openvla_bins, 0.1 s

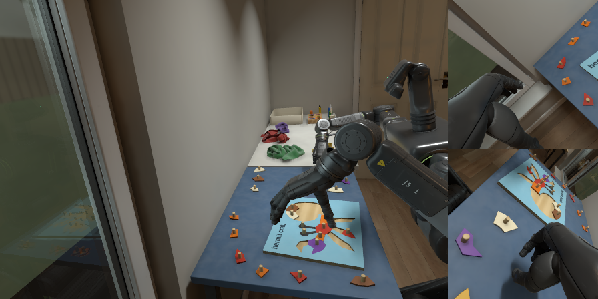R 506 100 1390, 10 95 29, -35 31 -88, 12, tips 15 28 124, 15 66 125, 7 44 74, -10 40 66, -21 39 59. L 180 156 621, 11 95 30, 89 4 -46, 96, tips 15 12 123, 21 -106 124, 4 -106 125, -13 -107 122, -28 -104 102. Base. Camera 639, -11 -95 -30

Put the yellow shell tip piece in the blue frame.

136 123 144 128 128 128 31 128 128 128 128 128 128 128 128 128 128 128 128 128 128 128 128 128 128 128 128 128 255 128 128 128 128 128 128 128 128 128 128 128 128 128 128 128 128 128 128
